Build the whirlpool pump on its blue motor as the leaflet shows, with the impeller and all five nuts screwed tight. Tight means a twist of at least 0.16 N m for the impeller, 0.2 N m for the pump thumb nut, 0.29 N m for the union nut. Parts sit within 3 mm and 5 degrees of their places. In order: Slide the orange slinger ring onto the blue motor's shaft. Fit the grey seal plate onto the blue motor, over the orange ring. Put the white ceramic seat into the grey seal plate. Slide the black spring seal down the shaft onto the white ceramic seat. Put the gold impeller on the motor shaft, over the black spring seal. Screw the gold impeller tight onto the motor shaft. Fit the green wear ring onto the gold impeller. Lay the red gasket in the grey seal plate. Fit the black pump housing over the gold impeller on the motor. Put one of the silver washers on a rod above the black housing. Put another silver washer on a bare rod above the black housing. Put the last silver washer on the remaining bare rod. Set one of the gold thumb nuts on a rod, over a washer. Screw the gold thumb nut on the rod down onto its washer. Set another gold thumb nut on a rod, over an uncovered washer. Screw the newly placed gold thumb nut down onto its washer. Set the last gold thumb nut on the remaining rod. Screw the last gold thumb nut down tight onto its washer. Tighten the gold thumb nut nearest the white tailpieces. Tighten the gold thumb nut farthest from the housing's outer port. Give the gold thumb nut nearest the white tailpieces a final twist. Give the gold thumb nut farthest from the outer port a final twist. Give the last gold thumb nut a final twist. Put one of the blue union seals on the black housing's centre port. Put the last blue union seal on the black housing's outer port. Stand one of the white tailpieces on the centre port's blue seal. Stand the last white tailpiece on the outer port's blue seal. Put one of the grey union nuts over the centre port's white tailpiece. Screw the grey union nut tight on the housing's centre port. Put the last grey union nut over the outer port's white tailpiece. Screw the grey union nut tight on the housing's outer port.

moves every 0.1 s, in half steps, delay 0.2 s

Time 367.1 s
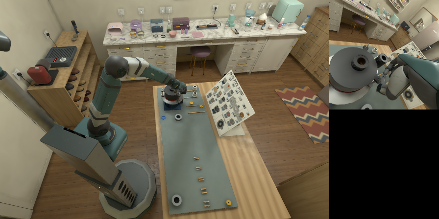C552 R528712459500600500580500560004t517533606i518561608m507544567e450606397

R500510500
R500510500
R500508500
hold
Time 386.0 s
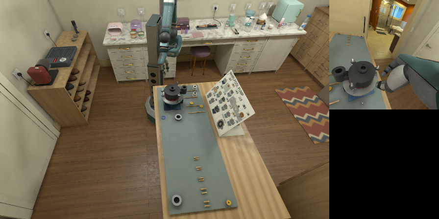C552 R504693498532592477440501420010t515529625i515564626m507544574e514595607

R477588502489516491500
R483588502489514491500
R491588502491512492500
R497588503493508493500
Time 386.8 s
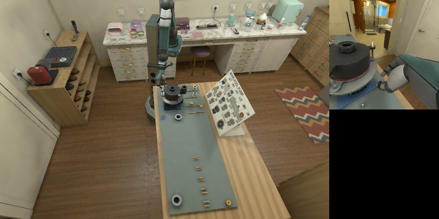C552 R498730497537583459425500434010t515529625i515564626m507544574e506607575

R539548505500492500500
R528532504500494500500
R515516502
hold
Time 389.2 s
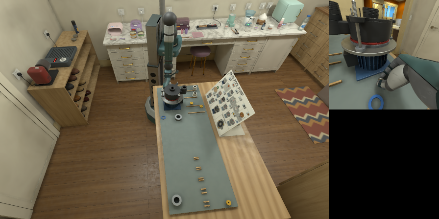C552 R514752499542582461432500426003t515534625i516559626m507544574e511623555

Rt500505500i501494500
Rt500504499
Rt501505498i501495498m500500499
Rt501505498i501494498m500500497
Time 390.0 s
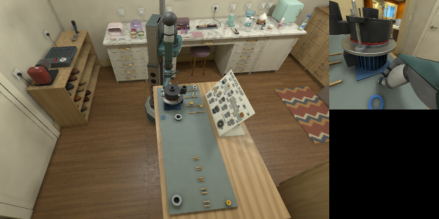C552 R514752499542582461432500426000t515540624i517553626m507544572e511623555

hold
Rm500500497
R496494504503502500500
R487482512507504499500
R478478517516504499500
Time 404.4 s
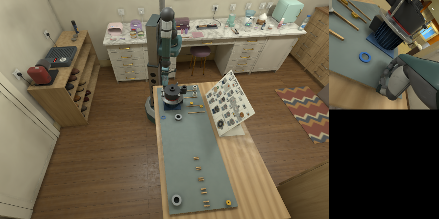C552 R503758516500600500484500401005t517532606i518560608m507544568e507618561

R500470500
R500452500
R500428500
R500408500
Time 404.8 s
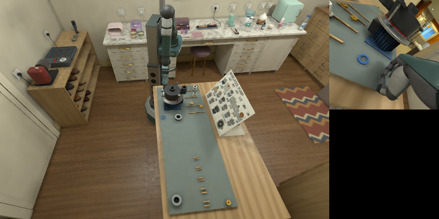C552 R503753516500600500484500401004t517533606i518560608m507543568e507615565

R505396493500498500500
R515394481500496500500
R528404465501492499500
R540414448501488499500
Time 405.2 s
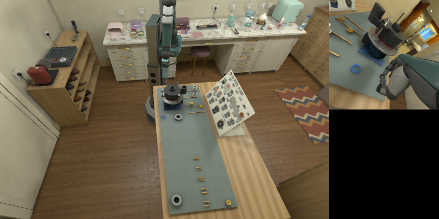C552 R504734516500600499485499401004t517533606i518560608m507543568e511602583

R548426436500486500500
R555436430500486500500
R560448426500486500500
R560458426500486500500
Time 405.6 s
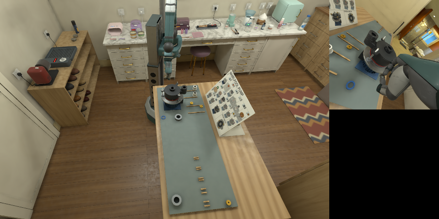C552 R511715505500600500493500400004t517533606i518560608m507543568e514598594

R549480443500490500500
R527510473
R510522494
R503516500
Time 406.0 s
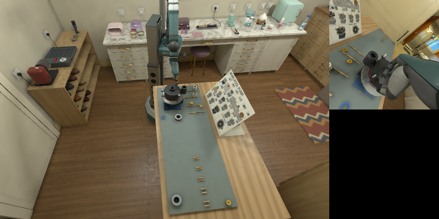C552 R523706491500600501502501400004t517533606i518560608m507543568e517599589

hold
hold
hold
hold
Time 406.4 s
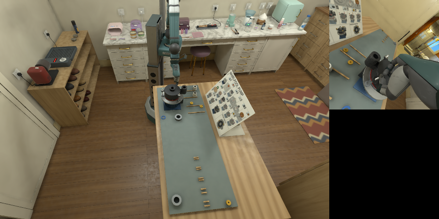C552 R524709490500600500503500400004t518533606i518560608m507543568e517601586

R500500500500500500500
hold
hold
R504504502
R507506505500498500500
R505504503
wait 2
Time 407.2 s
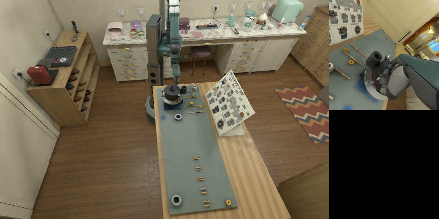C552 R525710490500600500504500400004t518533606i518560608m507543568e517601586

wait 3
R500502500
R500506500
R500510500
R500510500
R500510500
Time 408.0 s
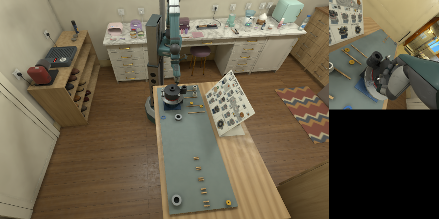C552 R525711490500600500504500400004t518533606i518560608m507543568e518601586

R501510501
R501510501
R501510501t500501500
R501510501
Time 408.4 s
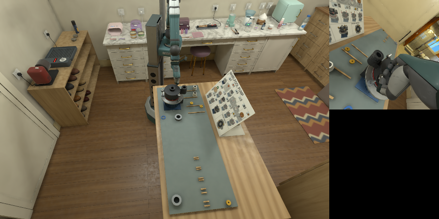C552 R525713490500600500504500400004t517533606i518560608m507543568e518601584

R501510501
R500508500
Ri501496498
hold
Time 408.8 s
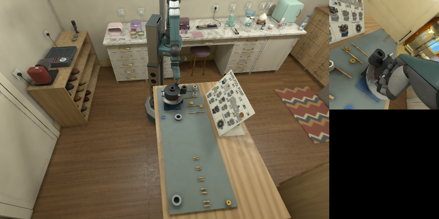C552 R525715490500600500504500400004t517533606i518560608m507543568e518602583

hold
Rt500500499i500498499
Rt500501500i499500500
Rt500498500i500502500
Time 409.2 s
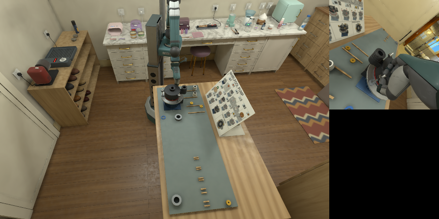C552 R525716490500600500504500400004t517533607i518559608m507543568e518602583

Rt500495502i500505500
Rt500494501i499507500m500500502
Rt500496500m500500504
Rt500498499m500500505
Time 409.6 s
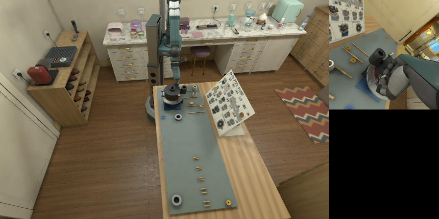C552 R525716490500600500504500400007t517531607i518561608m507543568e518602583

hold
Rm499500503
hold
hold
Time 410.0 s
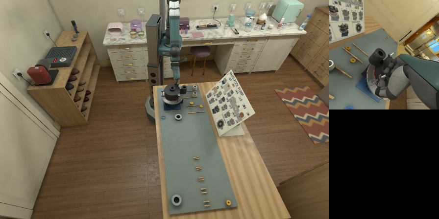C552 R525716490500600500504500400014t517527607i517567608m507543573e518602583

R500476500t500496500i500504500
R504450499500498500500
R529444488499492501500
R560452474500484503500
R582472462500476506500
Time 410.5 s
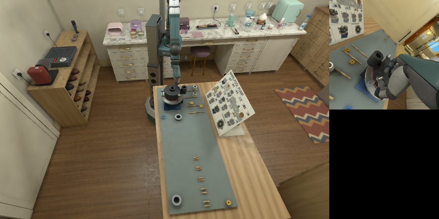C552 R525710490500600500504500400018t517524607i517570608m506543574e518601586

R593492457500474506500
R599506458498474504500
R599514458498476504500
R592534459498478504500
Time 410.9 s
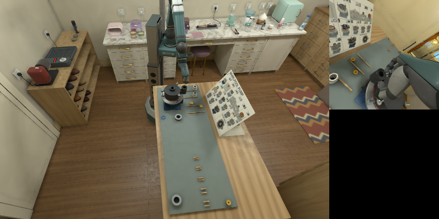C552 R541704483496600499520500402019t517523607i517571608m506543574e522602583

R577556463498480504500
R547580474497488503500
R516596485
R490604495
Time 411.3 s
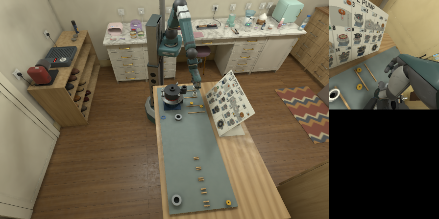C552 R559711474492600498536501407019t517523607i517571608m506543574e529610572

R477602502499504499500
R473596503499506499500
R473588503
R480568502500502500500
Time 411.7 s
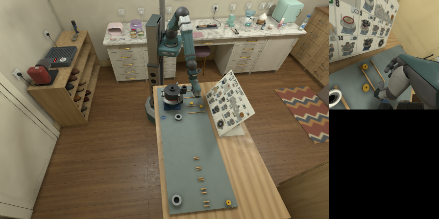C552 R559730472492600497537500407019t517523607i517571608m506543574e532619561

R486544502500502500500
R493520501
R496506501
hold
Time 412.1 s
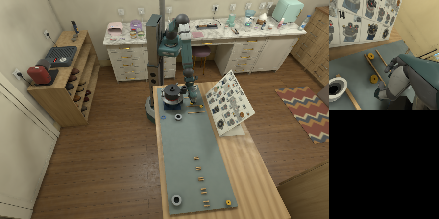C552 R554747472492600497534500406019t517523607i517571608m506543574e532627554

hold
hold
R508518503
R515534505500498500500
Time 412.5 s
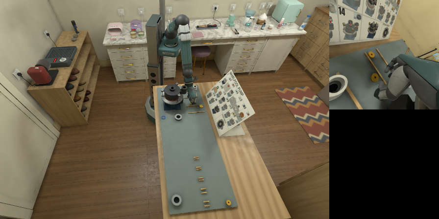C552 R554748472492600497534500406019t517523607i517571608m506543574e532627554

R514534504
R505526503500498500500
R503514503
R501504501
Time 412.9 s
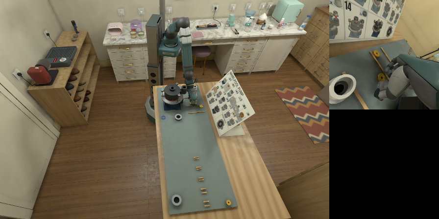C552 R556754473492600497535500406019t517523607i517571608m506543574e534631552

hold
hold
Rt500505500i500495500
hold
Ri500494500
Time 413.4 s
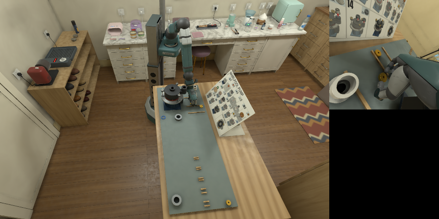C552 R556755473492600497535500406019t517523607i517571608m506543574e534632551

Rt500502500i501494500
Ri501494500
Rt500498499i501498499
Rt500501498i500497497m500500499
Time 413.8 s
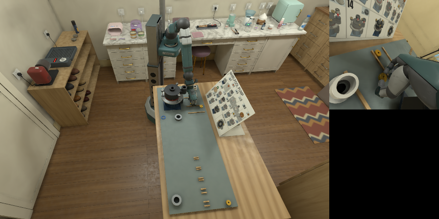C552 R556755473492600497535500406012t517527607i518565609m506543574e534632551

Rt500504498i500496497m501500497
Rt500505498
Rt500506498i501493498m500500497
Ri501494498m500500497
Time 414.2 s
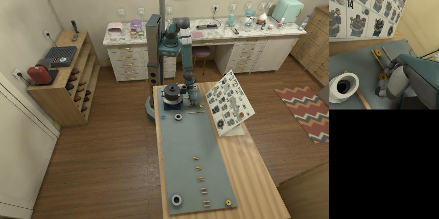C552 R556755473492600497535500406011t517527606i518564608m506543572e534632551

Rt500502499i501495498m500500497
Rm500500497
Rt500503498i501493497m500500497
Rt500504498m500500497
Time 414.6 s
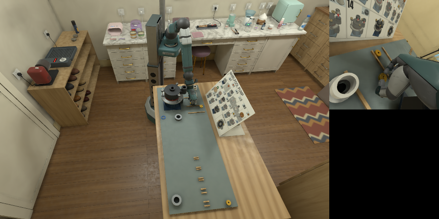C552 R556755473492600497535500406011t517528606i518564608m507543569e534632551

Rt500505498i501492497m500500497
hold
Rm500501498
hold
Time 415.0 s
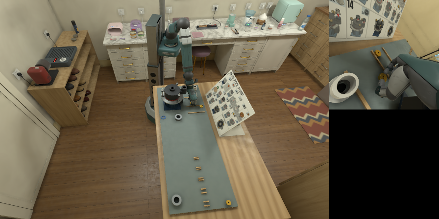C552 R556755473492600497535500406011t517528606i517564608m506543565e534632551

hold
R500496500
R500488500
R500482500t500504498i501493497m500501499
R500478500t500502498i501495497
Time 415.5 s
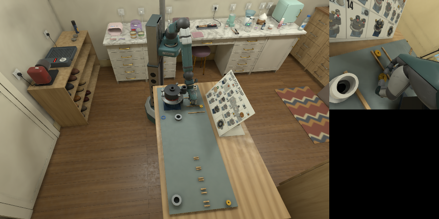C552 R556755473492600497535500406011t518528607i517564609m506544563e534631551

R500464500t500501499i501496498m500500501
R500446500m500499502
R500424500
R500406500m500500502
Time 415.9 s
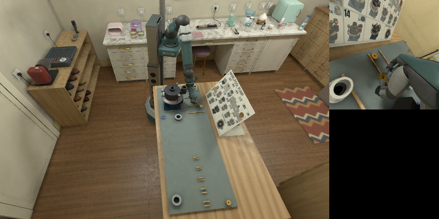C552 R556748473492600497535500406012t518528607i518564608m506545563e533628554

R500398500
R500396500t500502498i501495498
R497396500i501496498m500500499
R493396498500502500500i501495498
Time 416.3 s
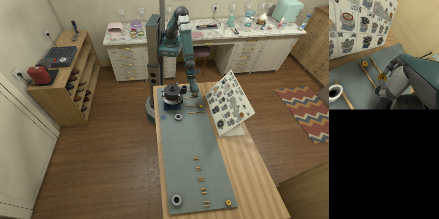C552 R556728473492600497535500406012t518528607i518564608m506545566e531617563

R477402499500504500500t500503498m500500498
R455412500501508501500
R429434499500514500500t499501499i500496498
R411460499500516500500t499502499i500495498m500500501
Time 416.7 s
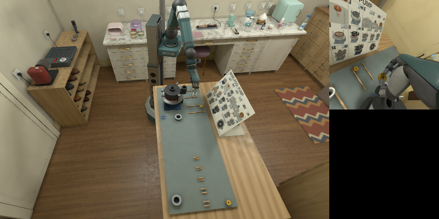C552 R553706473492600497533500406011t518528607i518564609m506545564e528608573

R400484498501518501500t499501499i500496498
R394498498501520501500
R391506498500522500500t500502498i501495498
R390506499500522500500t500503498
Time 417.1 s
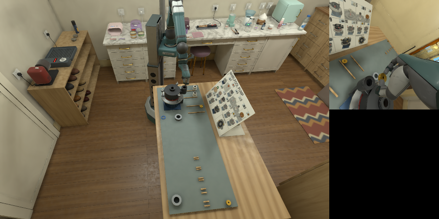C552 R534698473492600498521500402012t518528607i517564608m506545565e521604579

R390508499501520501500i501494497m500500499
R392510499501520501500t500504498
R401516500500518500500t500505498i501493497m500500498
R414524499499516501500t500505497
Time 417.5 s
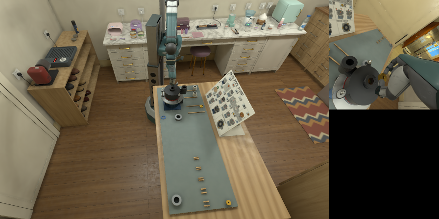C552 R514699473492600500507500400011t518528607i518564608m506545565e515604579

R446530500
R479530500
R496518501t499504498
R499506501t499502499i501495498
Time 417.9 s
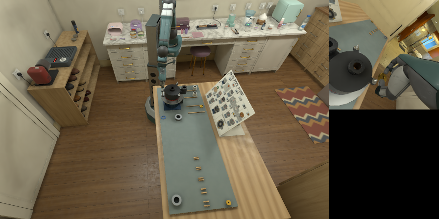C552 R497705472492600500496500400011t518528607i517564609m506545563e510606576

Rt500501499i501496498m500500501
Rm500500502
hold
Rt499501498m500500502
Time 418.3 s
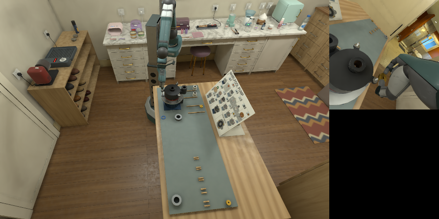C552 R496707473491600500496500400011t518528607i518564608m506545563e509607575

hold
hold
R503504500
R503508500
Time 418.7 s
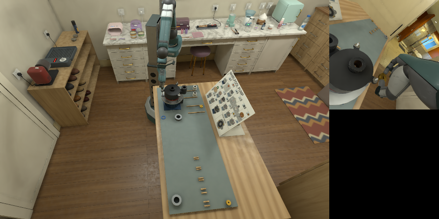C552 R496707473491600500496500400012t517528606i518564608m506545565e509607575

hold
hold
hold
R500502500
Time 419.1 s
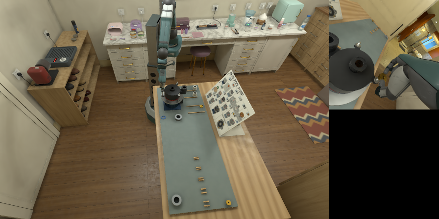C552 R497708473491600500496500400012t517528606i518564608m506545565e509607574

R500506500
R500508500
R500510500
R500510500
R500510500
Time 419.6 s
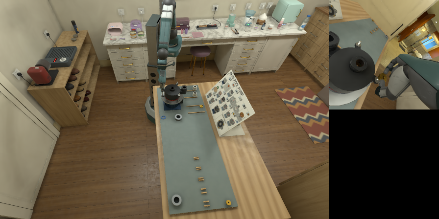C552 R497709472491600500496500400012t517528606i518564608m506545565e509607574

R500510500
R501510501
R501508501
hold
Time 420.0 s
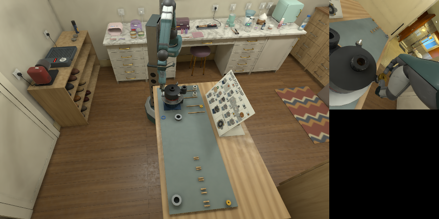C552 R497712472491600500496500400012t517528606i518564608m506545565e509608573

Rt501502499i501495498
Rm500500499
Rt501503499i501494497
Rt500501499i500497498
Rt500499500i500499500m500500501
Rt500497500i500502500m500500501
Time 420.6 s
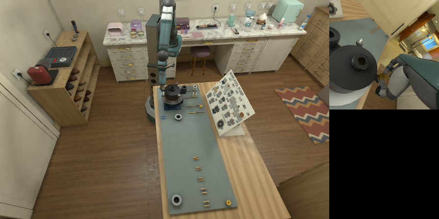C552 R497712472491600500496500400011t517528606i518565609m506545565e509608572

Rt500495501i500504500
Rt499495500i499508499m500500502
Rt500497500i499506499m500499505
Ri499503500m500500506
Rm500500505
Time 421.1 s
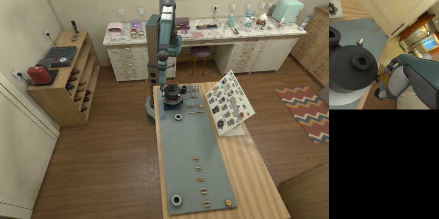C552 R497713473491600500497500400018t517524606i517569608m506545566e509608572

Ri500499500m500500504
hold
hold
R500488500
R500478500
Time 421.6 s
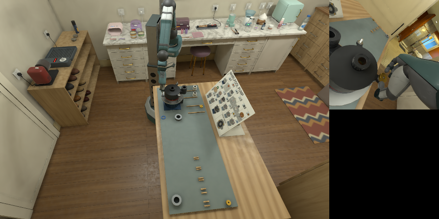C552 R497712473491600500496500400020t517523606i517571608m506544573e509608572

R500482500
hold
hold
hold
